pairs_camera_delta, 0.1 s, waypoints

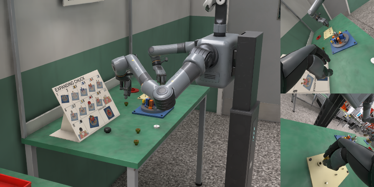R 150 -61 2622, 0 95 30, 30 29 -91, 5, tips 17 36 123, 24 57 125, 6 57 124, -13 42 57. L -74 7 2072, 0 95 31, -14 31 -94, 26, tips 16 -25 124, 25 -68 125, 6 -68 125, -13 -40 67. Base. Camera 813, 0 -95 -31

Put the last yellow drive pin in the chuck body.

R: position x=-2 y=-8 z=-19 rotation rx=-0.1 ry=-0.6 rz=-0.1 grip=-5 thumb thumb_x=+2 thumb_y=+14 thumb_z=-5 index index_x=-1 index_y=-8 index_z=-3 middle middle_x=+0 middle_y=-6 middle_z=-3 ring ring_x=+0 ring_y=-1 ring_z=+0 | L: position x=+0 y=+0 z=+0 grip=-1 thumb thumb_x=+0 thumb_y=+1 thumb_z=-1 index index_x=+0 index_y=+0 index_z=+0 middle middle_x=+0 middle_y=-1 middle_z=-1 ring ring_x=+0 ring_y=+0 ring_z=+0 | base forward=+0 left=+0 turn_left=+0.0
